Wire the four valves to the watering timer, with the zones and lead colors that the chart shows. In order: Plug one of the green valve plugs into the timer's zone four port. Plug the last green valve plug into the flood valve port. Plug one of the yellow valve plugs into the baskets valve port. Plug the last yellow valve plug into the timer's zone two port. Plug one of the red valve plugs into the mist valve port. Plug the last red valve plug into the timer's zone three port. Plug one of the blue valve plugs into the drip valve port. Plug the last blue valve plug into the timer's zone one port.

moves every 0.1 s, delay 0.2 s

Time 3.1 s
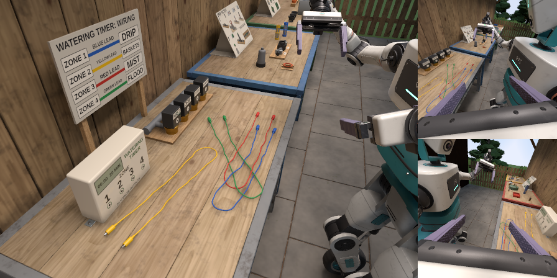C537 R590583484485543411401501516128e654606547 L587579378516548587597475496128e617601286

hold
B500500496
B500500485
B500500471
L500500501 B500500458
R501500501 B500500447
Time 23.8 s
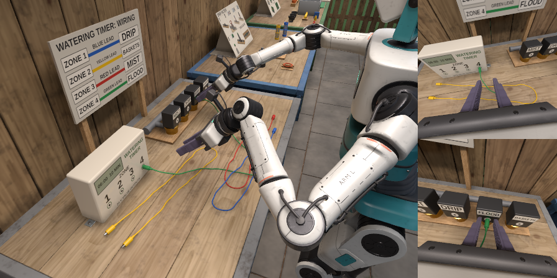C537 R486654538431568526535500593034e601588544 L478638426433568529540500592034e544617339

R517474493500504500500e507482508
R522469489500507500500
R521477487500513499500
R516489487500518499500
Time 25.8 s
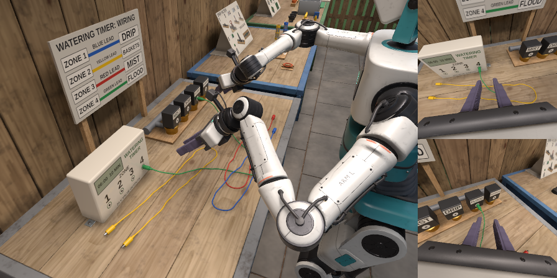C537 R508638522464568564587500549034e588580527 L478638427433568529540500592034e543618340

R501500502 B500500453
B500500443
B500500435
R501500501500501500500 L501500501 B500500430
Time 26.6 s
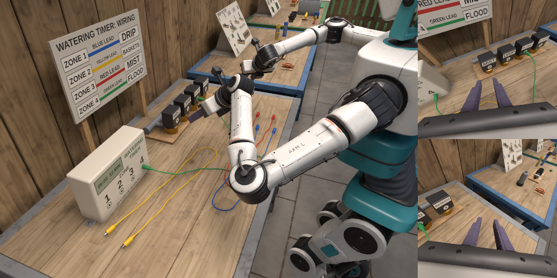C537 R546638560488568572599500516034e626580539 L486638481447569550568500573034e519618380

R499500499 B500500451
L499500499 B500500463
B500500476
R499500499 L499500499 B500500490
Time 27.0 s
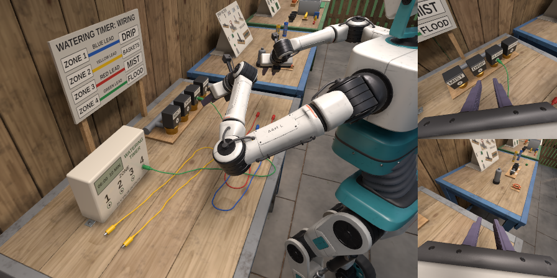C537 R570638574500568573600500499034e644580539 L498638506456569558580500561034e513618399

R498500499 L499500498
hold
R500500500500499500500
hold
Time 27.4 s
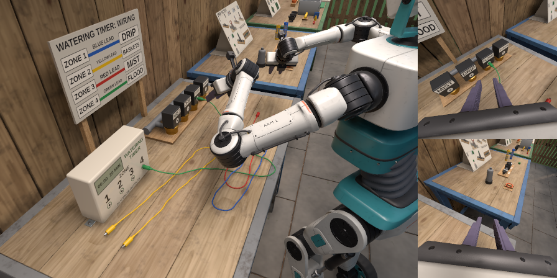C537 R574638575503568573600500496034e645580539 L500638509458568559581500558034e512618400

hold
hold
R507500502 L498501495500497500500
R516500505 L495501489500494500500
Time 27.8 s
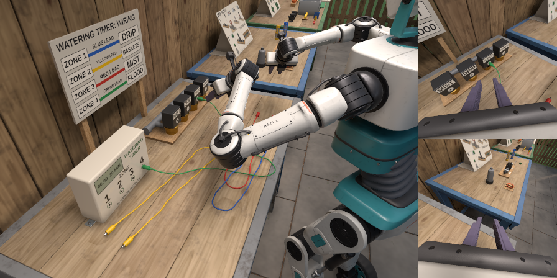C537 R574638575502568573600500497034e646580539 L500638509458568559581500558034e512618400

R528500510 L491501481499489500500
R537500513 L488503474499485499500
R541500514 L486504470499483499500
R539500513 L486503468499482499500
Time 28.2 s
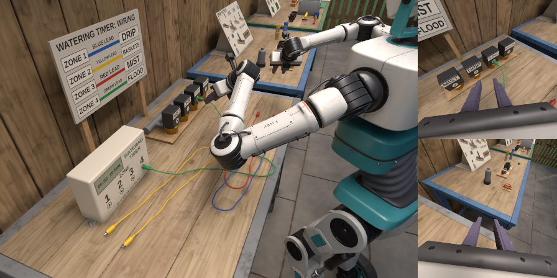C537 R583638578502568574600500498034e657579544 L497639503451569553573500568034e512618398

R530500510 L486504467499481499500
R520500507 L486504467499481499500e498494495
R509500504 L485504467498481499500e493484493
R502500501 L486504467499481499500e493481493
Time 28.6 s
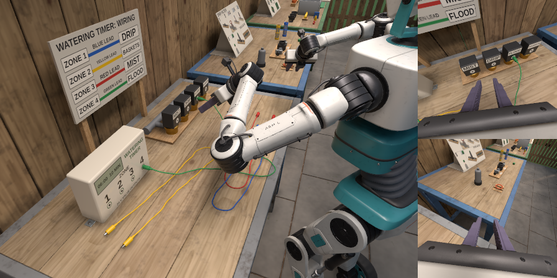C537 R598638584501568574600500498034e671579548 L491641488440570537552499586034e512617394

L487504467499481499500e493481492
L487504467499482498500e494480493
L487503467499482498500e496484493
R500500500 L488504466499481499500e498490493
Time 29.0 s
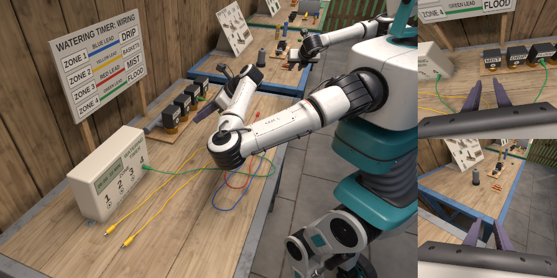C537 R600638584502568573600500497034e671579548 L485642474433572518525500597034e509608390

L487505465499481499500e498488491
L486505464500482498500e500488488
L486505461500482498500e501488485
L486506458500481499500e502487483
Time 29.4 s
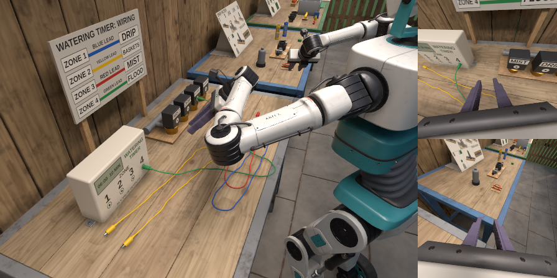C537 R600638584502568573600500497034e671579548 L479644458432573498497500600034e509602386

L485507456500481499500
L484509454500482498500
L483509452500482498500
L482509450500482499500
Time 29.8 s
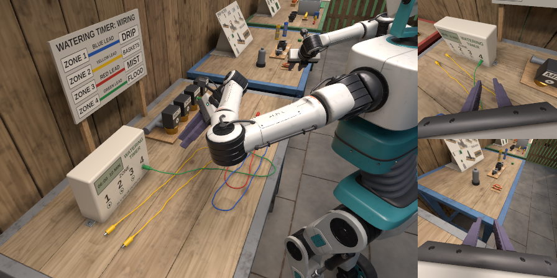C537 R600638584502568573600500497034e671579548 L473647439437575479468500595034e510595377

L482510449500483499500
L483511449500484499500
L483511450501485499500
L482511450501486499500
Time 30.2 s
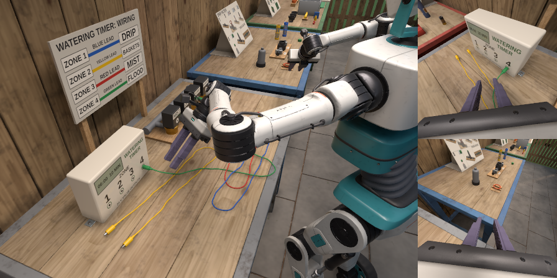C537 R600638584502568573600500497034e671579548 L465652416446576463444500583034e513582368

L482511450500487499500
L483512451500487499500
L483511453501488500500
L485510457501489500500
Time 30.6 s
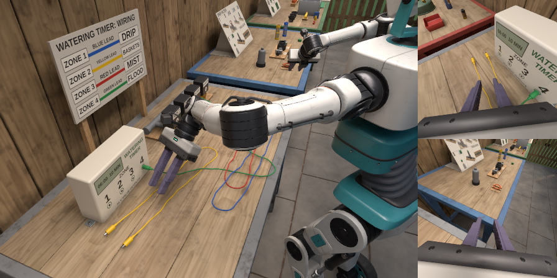C537 R600638584502568573600500497034e671579548 L457657394456577453428501569034e517573364

L489507468501492499500
L492504479500495500500
L496502490
L499501498500499500500
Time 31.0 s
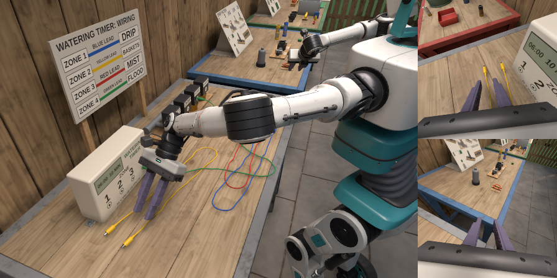C537 R600638584502568573600500497034e671579548 L452661377464578448418500557034e518570363

hold
hold
L496504493500499500500
L491509485
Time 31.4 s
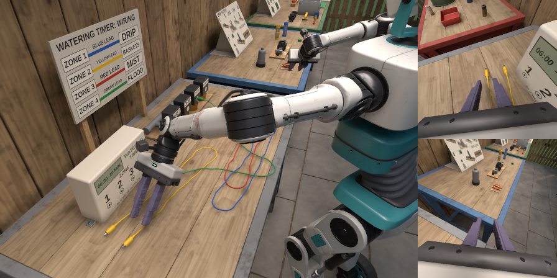C537 R600638584502568573600500497034e671579548 L451661375465578448417500556034e518570363

L487514480500498500500
L485516479500497500500
L489515484
L494512491
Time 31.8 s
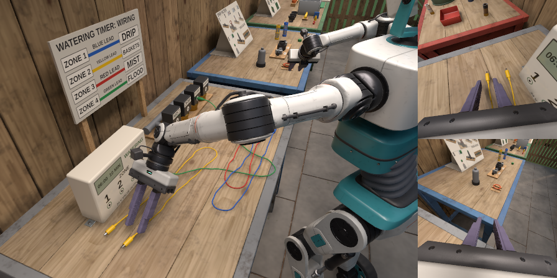C537 R600638584502568573600500497034e671579548 L447666369467578447416500554034e517573364

L498507496
hold
hold
L499499500500500500466
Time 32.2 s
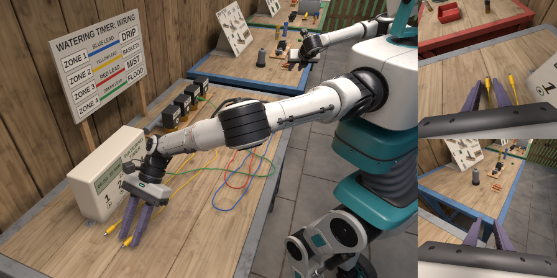C537 R600638584502568573600500497034e671579548 L444671365467578446415501553034e516575364

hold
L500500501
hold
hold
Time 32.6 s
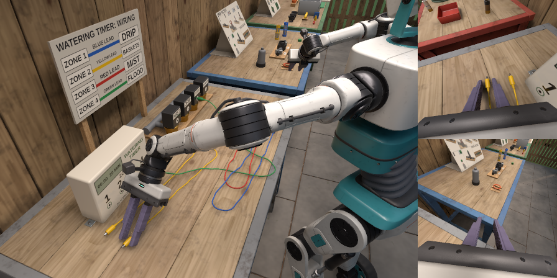C537 R600638584502568573600500497034e671579548 L444670365467578446415501553013e516575364

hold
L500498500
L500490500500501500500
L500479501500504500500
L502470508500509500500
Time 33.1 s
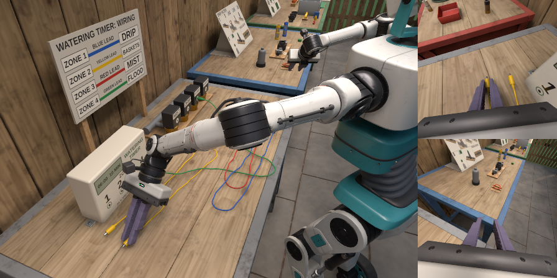C537 R600638584502568573600500497034e671579548 L444669365467578447415500553013e516574364

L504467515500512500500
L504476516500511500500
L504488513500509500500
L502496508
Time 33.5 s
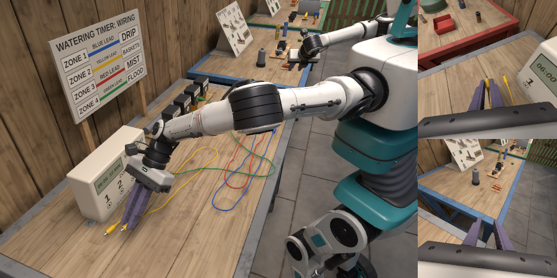C537 R600638584502568573600500497034e671579548 L445656370458577452425500566008e521563361

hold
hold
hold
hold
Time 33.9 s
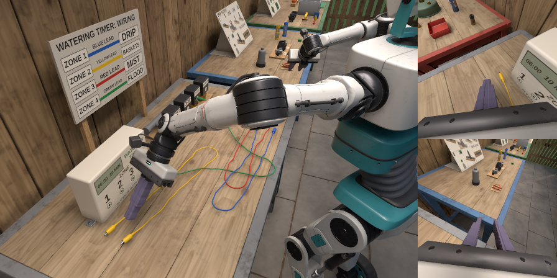C537 R600638584502568573600500497034e671579548 L446655372457577454427500569000e522561361

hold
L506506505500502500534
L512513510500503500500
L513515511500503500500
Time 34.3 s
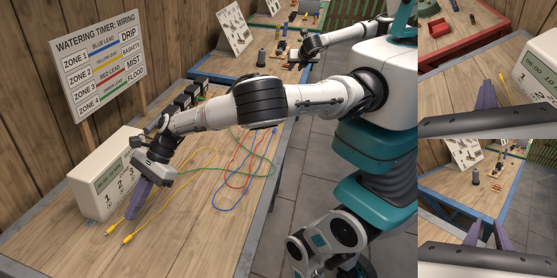C537 R600638584502568573600500497034e671579548 L447656373456578455428500570000e522561361

L512513510500503500500
L508508506
L503503502
hold
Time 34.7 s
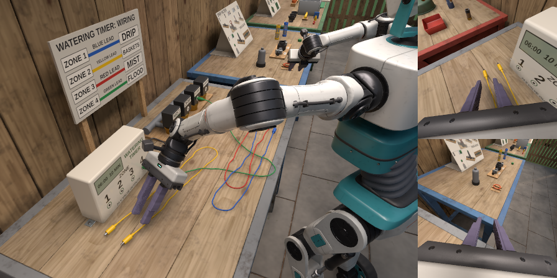C537 R600638584502568573600500497034e671579548 L452661377454577456431500572034e521563361

hold
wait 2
L497502496500498500500
L493505492500495500500
L488508487500492499500
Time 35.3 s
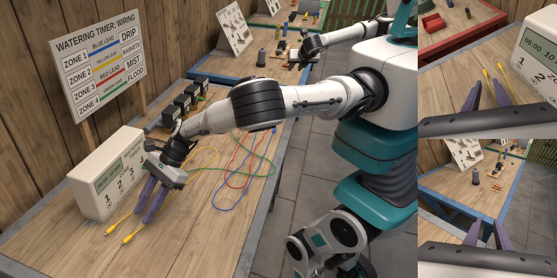C537 R600638584502568573600500497034e671579548 L451662377455577456430500572034e520563361

L485510483500489500500
L486512483500490500500
L488513486500493500500
L492512491500496500500
